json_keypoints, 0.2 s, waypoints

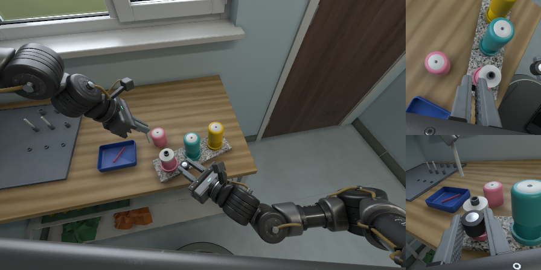R 399 77 137, 60 76 -23, 79 -62 0, 27. L 480 208 218, 28 -43 -86, -84 -54 -1, 7. Base. Camera 123 5 692, 58 4 -81, 6 -100 0
{"right": {"points": [326.6, -14.9, 165.3, 380.5, 91.2, 137.3, 417.1, 62.4, 137.4]}, "left": {"points": [446.1, 260.3, 320.8, 468.5, 201.3, 217.9, 491.0, 215.6, 218.0]}, "base": [0.0, 0.0, 0.000]}

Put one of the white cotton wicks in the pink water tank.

{"right": {"points": [326.6, -15.1, 165.4, 390.9, 82.8, 137.5, 406.6, 70.4, 137.5]}, "left": {"points": [441.6, 230.2, 323.4, 455.0, 168.4, 220.6, 477.4, 178.1, 220.6]}, "base": [0.1, 0.0, 0.000]}
